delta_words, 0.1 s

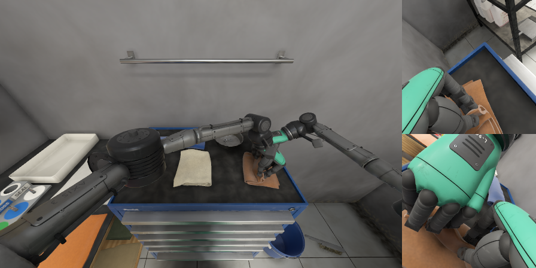R 247 431 398, -27 96 -7, -96 -27 6, 5, tips 15 31 125, 17 52 126, 4 52 126, -13 48 122, -27 49 109. L 238 428 304, -16 99 -7, -99 -15 8, 4, tips 12 -31 125, 19 -49 125, 4 -50 126, -13 -47 122, -27 -48 110. Base. Head 0 36. Camera 581, 0 61 79, 100 0 0

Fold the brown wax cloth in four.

R right 1 tipaway 0 close 5t502524492i503486495m500495497r500502501l499502500 L right 1 near 1 tipaway 0 close 4t505474491i501512495m501505497r501500500l499497500 B500500500 E499500
